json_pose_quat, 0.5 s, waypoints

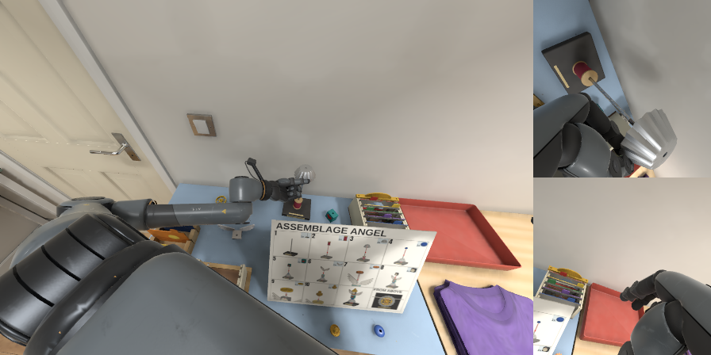R 400 -307 430, 0 0 -100, 100 0 0, 96, tips 17 -13 122, 29 106 123, 6 107 125, -18 107 121. L 514 105 232, 58 -78 24, -31 6 95, 0, tips 16 -40 123, 24 -49 124, 6 -45 63, -14 -43 56. Base. Head 29 49. Camera 118 37 697, 57 31 -76, 48 -88 0
{"right": {"position": [0.400, -0.307, 0.430], "rotation": [0.001, -0.707, -0.707, 0.000], "gripper": 0.096, "thumb": [0.017, -0.013, 0.122], "index": [0.029, 0.106, 0.123], "middle": [0.006, 0.107, 0.125], "ring": [-0.018, 0.107, 0.121]}, "left": {"position": [0.514, 0.105, 0.232], "rotation": [0.715, 0.604, 0.130, 0.327], "gripper": 0.000, "thumb": [0.016, -0.040, 0.123], "index": [0.024, -0.049, 0.124], "middle": [0.006, -0.045, 0.063], "ring": [-0.014, -0.043, 0.056]}, "base": [0.000, 0.000, 0.000], "head": [0.503, 0.860]}

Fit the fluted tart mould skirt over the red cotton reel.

{"left": {"position": [0.511, 0.104, 0.189], "rotation": [0.709, 0.608, 0.117, 0.337], "thumb": [0.026, -0.059, 0.115], "index": [0.022, -0.031, 0.116], "ring": [-0.013, -0.043, 0.056]}}
